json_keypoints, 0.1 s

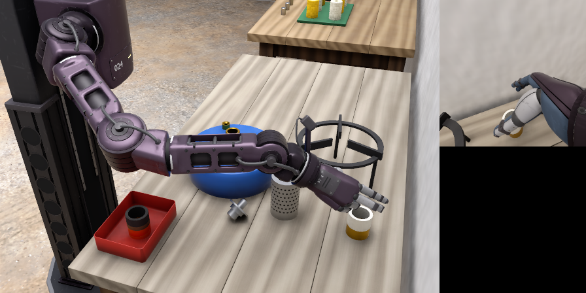R 726 -261 915, 48 62 -62, 79 -62 0, 81, tips 12 -8 104, 20 86 105, 5 86 105, -8 33 55, -18 33 50. Base. Camera 672 -981 1474, -24 80 -55, 96 28 -3
{"arm": {"points": [668.6, -335.8, 989.8, 686.7, -230.4, 915.7, 766.0, -292.3, 915.3], "thumb": [12.1, -7.7, 103.9], "index": [20.1, 86.5, 105.2], "middle": [4.9, 86.2, 105.1], "ring": [-8.4, 33.5, 55.4], "little": [-18.0, 32.5, 50.3]}, "base": [0.0, 0.0, 0.000]}

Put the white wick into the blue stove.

{"arm": {"points": [667.3, -334.8, 991.2, 685.7, -229.5, 916.9, 764.9, -291.5, 916.8], "thumb": [12.2, -8.6, 103.6], "index": [20.1, 87.3, 105.2], "middle": [4.9, 86.4, 105.1], "ring": [-8.4, 33.5, 55.9], "little": [-17.8, 32.4, 50.3]}, "base": [2.9, -7.5, 0.017]}
